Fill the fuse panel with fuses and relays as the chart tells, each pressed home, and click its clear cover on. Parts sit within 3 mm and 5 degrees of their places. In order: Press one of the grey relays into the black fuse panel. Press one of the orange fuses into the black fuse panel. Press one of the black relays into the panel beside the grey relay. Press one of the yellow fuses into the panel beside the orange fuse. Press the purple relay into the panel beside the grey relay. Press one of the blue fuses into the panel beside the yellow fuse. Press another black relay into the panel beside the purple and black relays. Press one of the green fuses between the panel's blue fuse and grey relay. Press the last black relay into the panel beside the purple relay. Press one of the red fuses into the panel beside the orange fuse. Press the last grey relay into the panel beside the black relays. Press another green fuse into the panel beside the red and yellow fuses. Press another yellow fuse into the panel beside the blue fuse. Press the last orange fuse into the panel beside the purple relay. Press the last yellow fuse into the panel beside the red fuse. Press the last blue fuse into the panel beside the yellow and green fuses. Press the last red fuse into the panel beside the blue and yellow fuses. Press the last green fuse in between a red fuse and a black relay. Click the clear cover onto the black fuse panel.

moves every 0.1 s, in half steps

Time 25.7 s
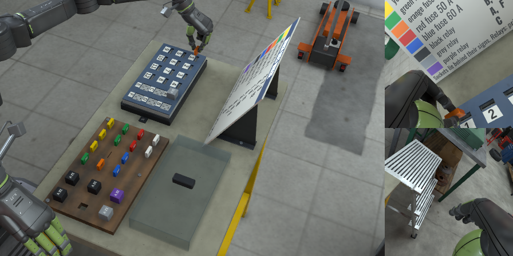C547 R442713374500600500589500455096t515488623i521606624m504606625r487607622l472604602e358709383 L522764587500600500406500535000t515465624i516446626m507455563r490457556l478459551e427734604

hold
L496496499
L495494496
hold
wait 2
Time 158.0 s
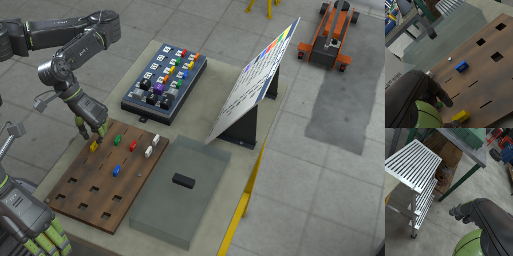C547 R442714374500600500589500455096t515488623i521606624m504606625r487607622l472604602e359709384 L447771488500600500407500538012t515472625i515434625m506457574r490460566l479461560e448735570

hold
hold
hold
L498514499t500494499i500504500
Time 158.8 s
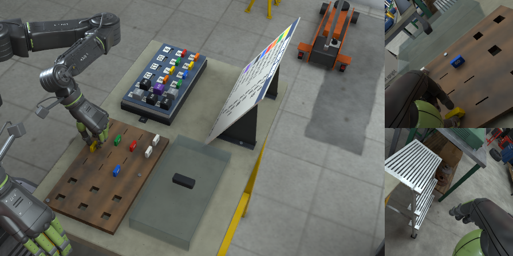C547 R442714374500600500589500455096t515488623i521606624m504606625r487607622l472604602e359709384 L448777489500600500407500538003t515466625i515440625m506457574r490460566l479461560e448739570

Lt500496500i500505500
Lt500495500i501505500
Li501505500
Lt501497499i501503499
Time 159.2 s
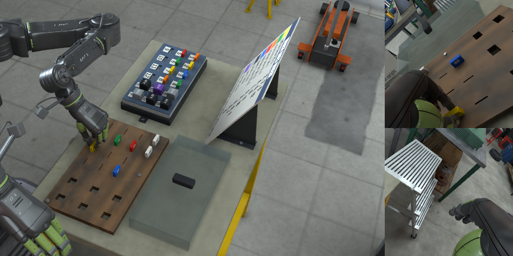C547 R442713374500600500589500455096t515488623i521606624m504606625r487607622l472604602e359709384 L447777489500600500407500538000t515463625i516442626m506457574r490460566l479461560e448739570

L499496502t501493497i501507497m500500498r500499498l500500498
L500482500t501489495i501511495m501500497r500500497
L499462502t501489496l501500497
L501442507t501489496i502511496m500500497r500500497
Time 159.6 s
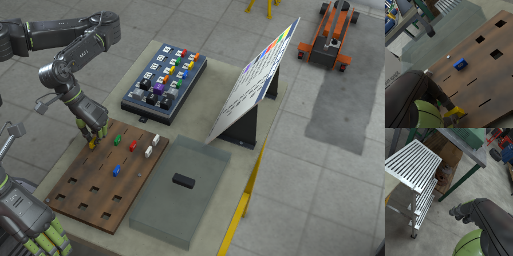C547 R442714374500600500589500455096t515488623i521606624m504606625r487607622l472604602e359709384 L447772489500600500407500538000t515463624i516444625m507457571r490460563l479461557e448737570

L507430516m500500497r500500497l501500497e495462513
L518432540m500500497r500500497e484466541
L530442564e472482569
L539464580m500500497r500500497l500500498e460496588
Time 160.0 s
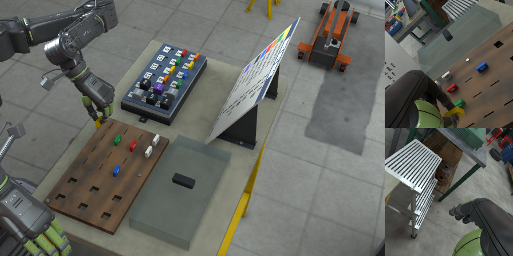C547 R442714374500600500589500455096t515488623i521606624m504606625r487607622l472604602e359709384 L453759499500600500408500538000t515463624i516444625m507456568r491460560l479461555e445731579

L543482591500498500500e452510593
L544494593e444516592
L544498593m500500497r499499498l500499498e438514585
L543498591e434510577
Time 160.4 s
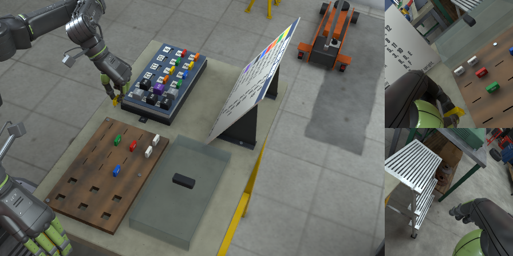C547 R442713374500600500589500455096t515488623i521606624m504606625r487607622l472604602e359709384 L463758519500600500407500537000t515463624i516444625m507456565r490460558l479460552e432733599

L543498591500498500500
L544498593m500499498r500499499l500499499
L544498593
L542498593
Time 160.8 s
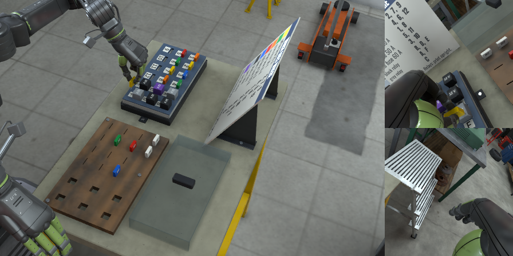C547 R442713374500600500589500455096t515488623i521606624m504606625r487607622l472604602e359709384 L473758540500600500407500536000t515462624i516444625m507455563r490459556l478459551e418735612

L541498590r500498499
L543498591
L543498591502498501500
L541498590
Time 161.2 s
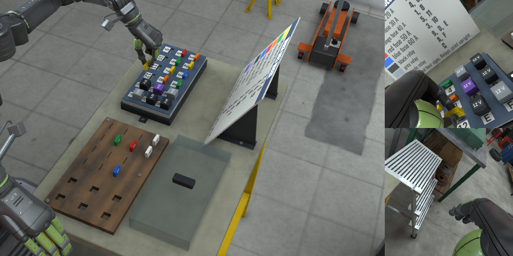C547 R442713374500600500589500455096t515488623i521606624m504606625r487607622l472604602e359709384 L483758560499600500407499536000t515462624i516444625m507455562r490457556l478459551e409736617

L543498591
L543498591
L541498590
L542500588501498498500
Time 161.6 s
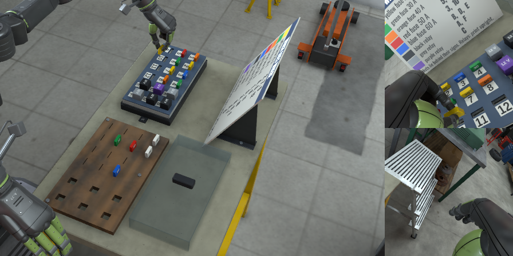C547 R442713374500600500589500455096t515488623i521606624m504606625r487607622l472604602e359709384 L493758581499600500407499536000t515462624i516444625m507455562r490457556l478459551e406736619

L541502586
L534510572
L524518553
L512522529
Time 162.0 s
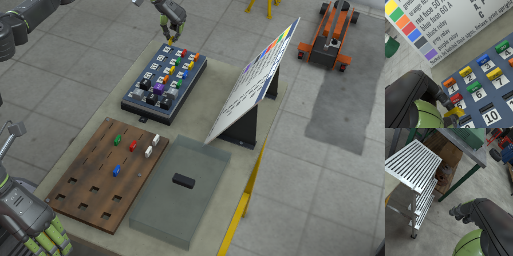C547 R442713374500600500589500455096t515488623i521606624m504606625r487607622l472604602e359709384 L500762595499600500406500535000t515462624i516444625m507455562r490457556l478459551e408736618

L503518510
L499510502
hold
L496498499
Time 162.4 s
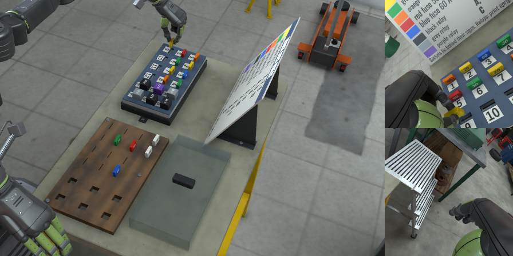C547 R442713374500600500589500455096t515488623i521606624m504606625r487607622l472604602e359709384 L500764596500600500406500535000t515462624i516444625m507455562r490457556l478459551e407736618

hold
hold
hold
L497496497
hold
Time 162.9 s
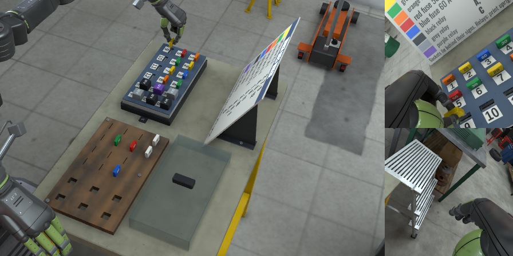C547 R442713374500600500589500455096t515488623i521606624m504606625r487607622l472604602e359709384 L500764596500600500406500535000t515462624i516444625m507455562r490457556l478459551e407736619

L497494497
hold
Lt502489497
L498498499
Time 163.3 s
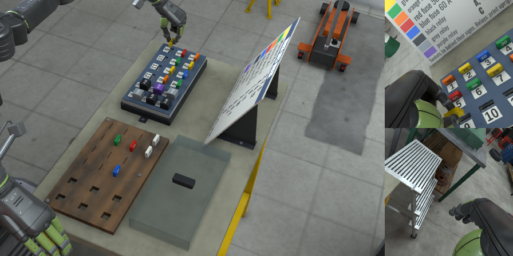C547 R442713374500600500589500455096t515488623i521606624m504606625r487607622l472604602e359709384 L500764595500600500406500535000t515463624i516444625m507455562r490457556l478459551e407736619

L498502499
L497510501
L497516501
L497522501
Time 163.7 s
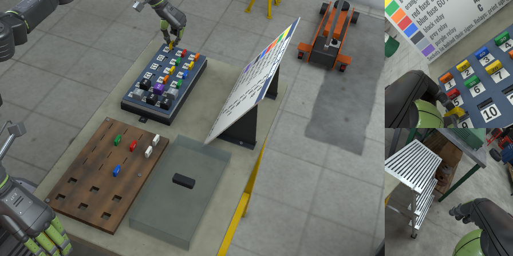C547 R442713374500600500589500455096t515488623i521606624m504606625r487607622l472604602e359709384 L500767596500600500406500535000t515462624i516443625m507455562r490457556l478459551e407736619

L498520499
L496518499
L496512499
hold
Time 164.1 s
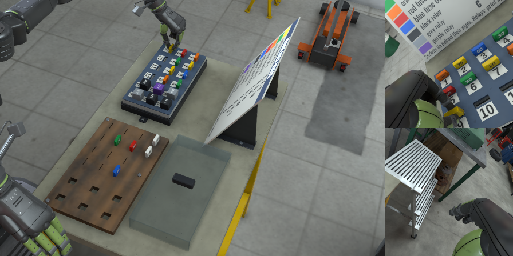C547 R442713374500600500589500455096t515488623i521606624m504606625r487607622l472604602e359709384 L500770595500600500406500535000t515462624i516443625m507455562r490457556l478459551e406736619

hold
L497504501t502486495i502514495m500500501
L497510501t504475489i505525489m500500502r500500501l500500501
L496522500t505465482i507534481m500500501
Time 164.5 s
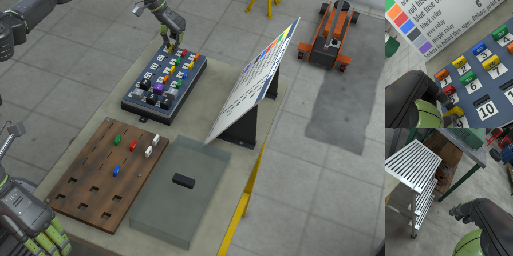C547 R442713374500600500589500455096t515488623i521606624m504606625r487607622l472604602e359709384 L500771596501600500406501535000t515462624i516444625m507455564r490457556l478459551e405736619

L495534502t505465481i507534480
L497534503m500500499r499500499l500500499
L497536503
L497538503
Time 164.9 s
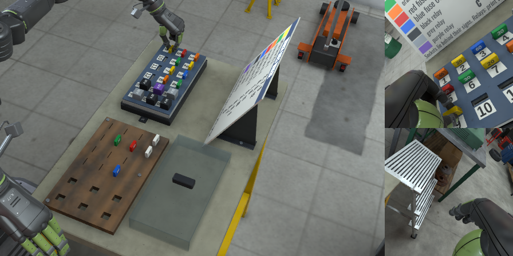C547 R441713374500600500589500455096t515488623i521606624m504606625r487607622l472604602e359709384 L500772596503600499406503534000t515461623i516444625m507455563r490457556l478459551e404735620

L497534503
L499520502
L500506500
L500504500
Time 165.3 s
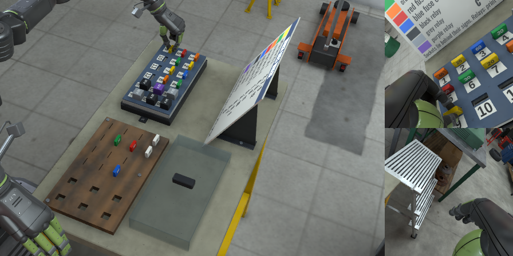C547 R442713374500600500589500455096t515488623i521606624m504606625r487607622l472604602e359709384 L500772596501600500406501535000t515461623i516444625m507455563r489457556l478459551e405736620

L498504499
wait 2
L498502499t502482493i503519492
L498498499t500499500i500501500
L498494499t500502500i500498500
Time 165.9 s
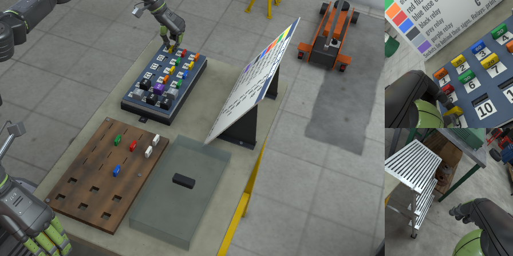C547 R442713374500600500589500455096t515488623i521606624m504606625r487607622l472604602e359709384 L500772596500600500406500535000t515462624i516443625m507455563r489457556l478459551e405736620

L498486499t500504500i500496500
L497470497t500508499i499492499m500500502r500501502l500500501
L494454487t500509500i499492500m500500504r500502506l501503503
L487456458t500506500i499495500m500501504r500501505l501502505
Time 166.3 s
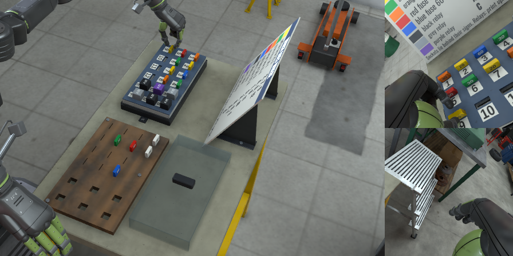C547 R442713374500600500589500455096t515488623i521606624m504606625r487607622l472604602e359709384 L499766595500600500406500535009t515469624i515436625m507455565r490459558l478459552e406735619

L480466432t500503501m500501507r500501503l501501503
L476478410i500501500m499500504r500500502l501500502
L473490401m499499504r500500502l500499503
L470496397499502502500m500500502
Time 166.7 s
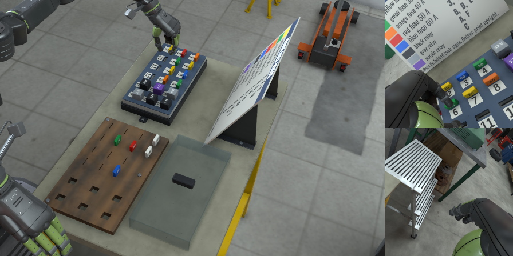C547 R442713374500600500589500455096t515488623i521606624m504606625r487607622l472604602e359709384 L495762576500600501406500535012t515472624i515434625m506456570r490459562l478461556e408735618

L471498396m500500502r500500502l500500503
L471496396m500500502r500500502
L471496396m500500502
Re498500499 L470498397498502499500r500500502l501500501e541496473
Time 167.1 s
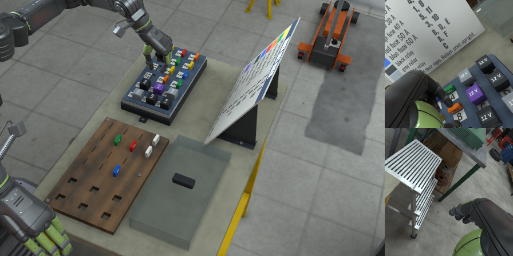C547 R442713374500600500589500455096t515488623i521606624m504606625r487607622l472604602e359709384 L489762554499600501406499535012t515472625i515435625m506456573r490459564l478461559e416737614

L470498397
L470494397m500500501
L470498397
L471498396
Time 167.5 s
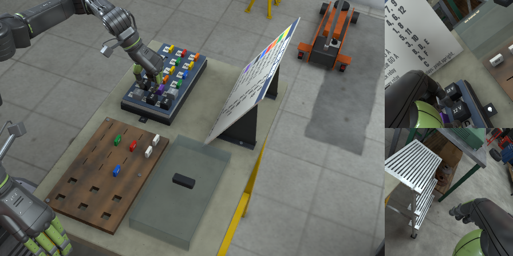C547 R442713374500600500589500455096t515488623i521606624m504606625r487607622l472604602e359709384 L483762531499600500407500536012t515472625i515435625m506456574r490459566l479461560e427736605

L469498395500502500500
L468498397e555494432
L470498397e553486422
L470498397
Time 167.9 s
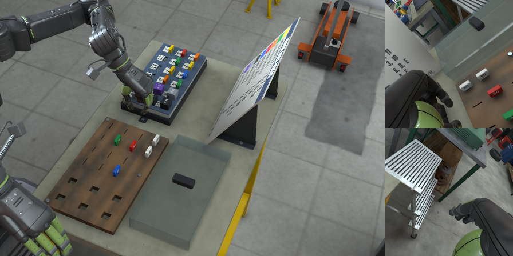C547 R442714374500600500589500455096t515488623i521606624m504606625r487607622l472604602e359709384 L476762508499600500407499537012t515472625i515435625m506456574r490459566l479461560e439734589

L470496397
L470496397498502499500
L471500400
L471506400
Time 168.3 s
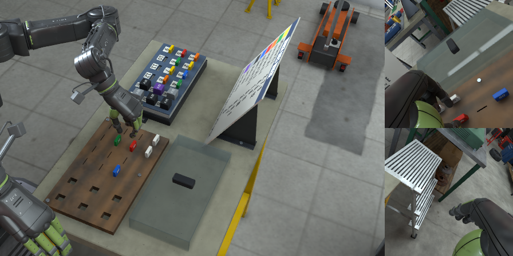C547 R442713374500600500589500455096t515488623i521606624m504606625r487607622l472604602e359709384 L470762485499600500407500538012t515472625i515435625m506456574r490459566l479461560e449733569

L472512404
L478526426
L486536455e505508461
L493536480e502512484
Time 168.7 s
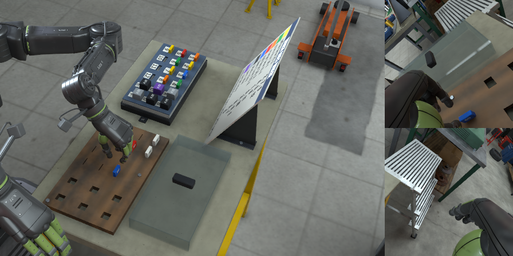C547 R442714374500600500589500455096t515488623i521606624m504606625r487607622l472604602e359709384 L466768468499600500407499538012t515472625i515435625m506456574r490459566l479461560e451734553

L497526497
L499516504
hold
hold
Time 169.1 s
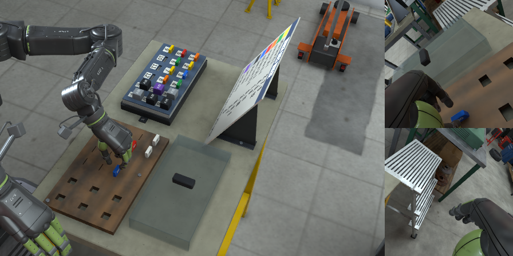C547 R442714374500600500589500455096t515488623i521606624m504606625r487607622l472604602e358709383 L466772467499600500407500538012t515472625i515435625m506456574r490459566l479461560e452736553

hold
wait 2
L500498504
hold
hold
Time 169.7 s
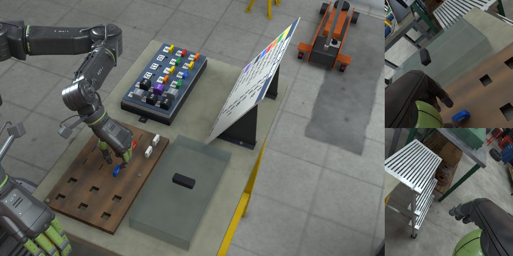C547 R442714374500600500589500455096t515488623i521606624m504606625r487607622l472604602e358709383 L466771468499600500407500538012t515472625i515435625m506456574r490459566l479461560e452736553

hold
L497514501t500494500i500505500
L497530501
L499528502i500505500
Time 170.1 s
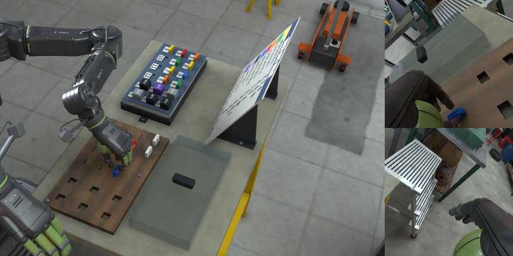C547 R442714374500600500589500455096t515488623i521606624m504606625r487607622l472604602e358709383 L466776468499600500407499538005t515467625i515439625m506456574r490459566l479461560e452738553

L499516502t500495500i501505500
L499506502t500495500i501505500
L499500502501502498500t500495500i501505500
Lt500498500i500503500
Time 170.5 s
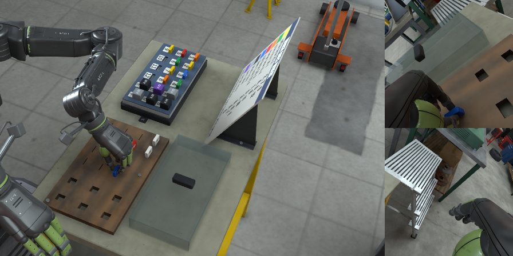C547 R442714374500600500589500455096t515488623i521606624m504606625r487607622l472604602e358709383 L466777468500600500408500538000t515464625i516442626m506456574r490459566l479461560e451739553

L497498501500500500500t500495498i500505498m500500499
Lt501491496i501509496m500500497r500500497l500500497
L499496502t501488495i502511495
L499480502t501489496i502511496m500500497l501500497
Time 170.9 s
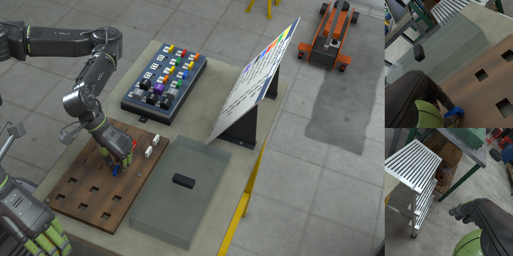C547 R442714374500600500589500455096t515488623i521606624m504606625r487607622l472604602e358709383 L466777468500600500408500538000t515463624i516444625m506456572r490459563l479460557e451739553

L499460502m500500497r500500497l501499498
L500442506m500500497l501499498
L504432517m500500497r500500497l500500498
L511432543m500500497r500499497l500500498e495466535
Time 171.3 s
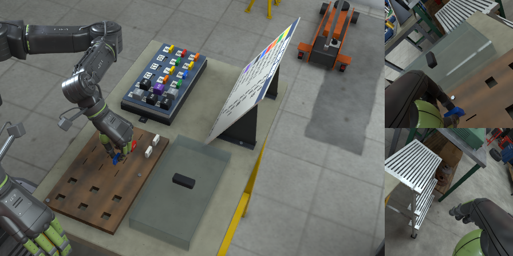C547 R442714374500600500589500455096t515488623i521606624m504606625r487607622l472604602e358709383 L467764470500600500408500538000t515463624i516444625m507456568r490459560l479460555e451734554

L517440571500498500500e490470563
L520462590m500500497r500499497l500499498
L525482598
L526496601m500500497r500499498l500499498
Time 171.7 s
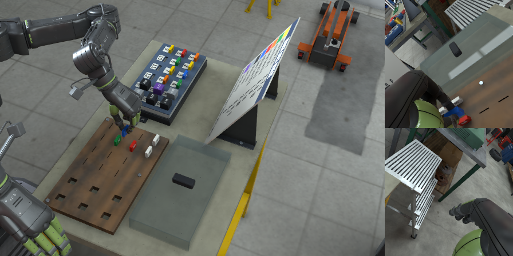C547 R442713374500600500589500455096t515488623i521606624m504606625r487607622l472604602e358709384 L472758490500600500407500538000t515463624i516444625m507456565r490458557l478459552e448731571

L524498600
L522498600
L524498600502498501500
L523498598
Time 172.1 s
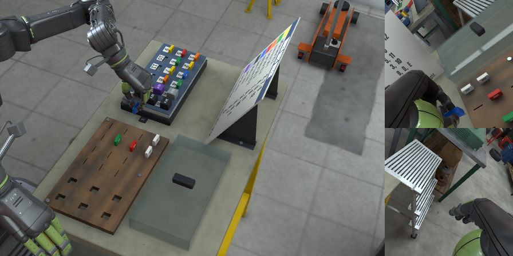C547 R442713374500600500589500455096t515488623i521606624m504606625r487607622l472604602e359709384 L477758512500600500407500537000t515463624i516444625m507456564r490458557l478459551e439734590

L525498598e447504573
L524498600e443500567
L522498600501498498500
L523498598
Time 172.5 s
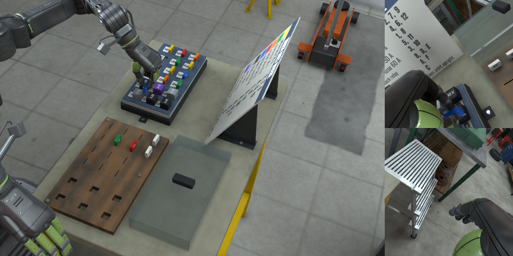C547 R442713374500600500589500455096t515488623i521606624m504606625r487607622l472604602e359709384 L483758534500600500407500536000t515463624i516444625m507456564r490458557l478459551e426735605

L523498598
L522498600
L523496598
L525498598500498500500
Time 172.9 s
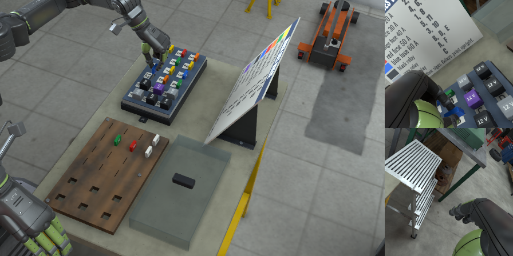C547 R442713374500600500589500455096t515488623i521606624m504606625r487607622l472604602e359709384 L488758556500600500407500536000t515463624i516444625m507456564r490458557l478459551e415736614

L523498598
L522498600
L520502594
L518512578
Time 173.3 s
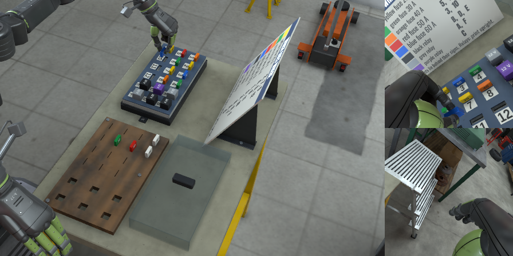C547 R442713374500600500589500455096t515488623i521606624m504606625r487607622l472604602e359709384 L494759578500600499406500535000t515463624i516444625m507456564r490458557l478459551e408735618

L514518557
L506520533503498499500
L499518513
L497510501
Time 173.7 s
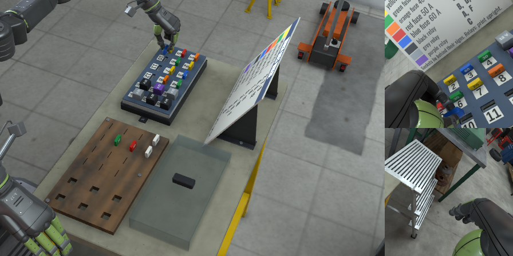C547 R442713374500600500589500455096t515488623i521606624m504606625r487607622l472604602e359709384 L495763584501600500406500535000t515463624i516444625m507456564r490458557l478459551e405735619

hold
hold
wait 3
L495498496
hold
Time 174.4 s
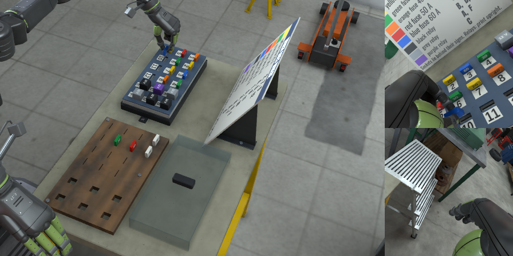C547 R442713374500600500589500455096t515488623i521606624m504606625r487607622l472604602e359709384 L495764584501600500406500535000t515463624i516444625m507456564r490458557l478459551e405735620

hold
L498496499
hold
L499496497500502500500
L498502499
L499510502t502490497m500499499r500499499
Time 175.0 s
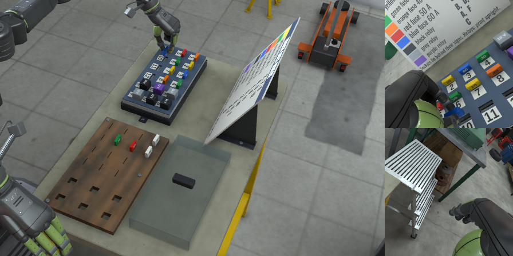C547 R442713374500600500589500455096t515488623i521606624m504606625r487607622l472604602e359709384 L495764584500600500406500535000t515463624i516444625m507456564r490458557l478459551e405735620

L499518502
L498522499
L496520499
L498516499
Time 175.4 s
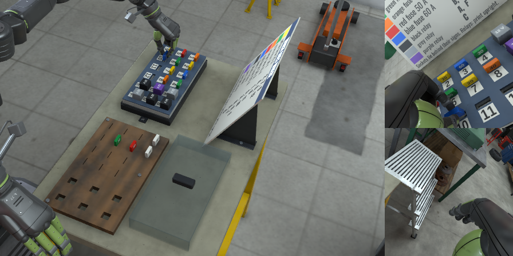C547 R442713374500600500589500455096t515488623i521606624m504606625r487607622l472604602e359709384 L495769584500600500407500536000t515463624i516444625m507455563r490457556l478459551e404735620

L498508499
hold
hold
L497506503
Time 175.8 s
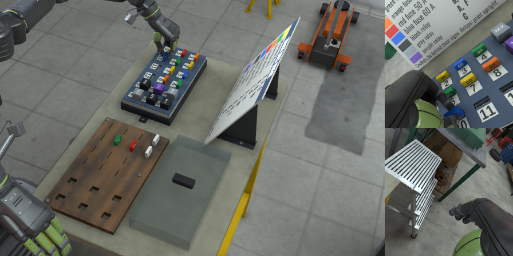C547 R442713374500600500589500455096t515488623i521606624m504606625r487607622l472604602e359709384 L495770584501600500406501535000t515463624i516444625m507455563r490457556l478459551e404735620

L496512505t503481493i503519492m500500501r500500501
L494524504t505469486i506530484
L495534502t505465482i507534480
L494538504
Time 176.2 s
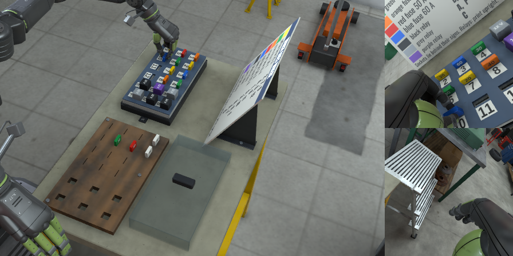C547 R442713374500600500589500455096t515488623i521606624m504606625r487607622l472604602e359709384 L495771584502600500406502535000t515461624i516444625m507455563r490457557l478459551e403735621

L496540505m500500499r500500499
L497534503
L497530503
L497516501
